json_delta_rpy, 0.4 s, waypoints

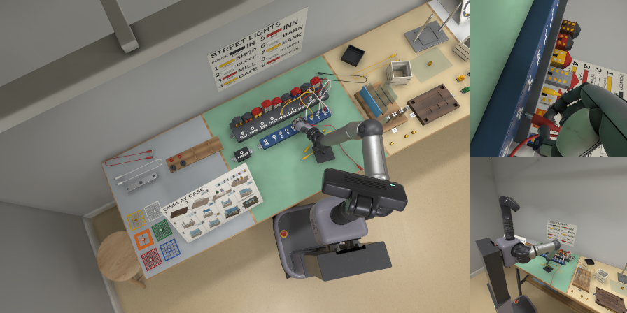R 579 -30 55, 82 -17 -55, 34 91 23, 2, tips 13 28 90, 16 45 92, 6 39 52, -8 37 46. Base. Camera -15 272 1687, 28 3 -96, -20 -98 -9

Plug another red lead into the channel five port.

{"arm": {"position": {"x": 0.4, "y": 0.7, "z": -8.9}, "rotation": {"roll": 0.0, "pitch": -0.2, "yaw": 0.1}, "grip": 0.01, "thumb": {"thumb_x": 2.3, "thumb_y": 10.9, "thumb_z": -5.8}, "index": {"index_x": 2.2, "index_y": -9.8, "index_z": -6.0}, "middle": {"middle_x": 0.0, "middle_y": 0.0, "middle_z": -0.1}, "ring": {"ring_x": 0.0, "ring_y": 0.1, "ring_z": -0.1}}}
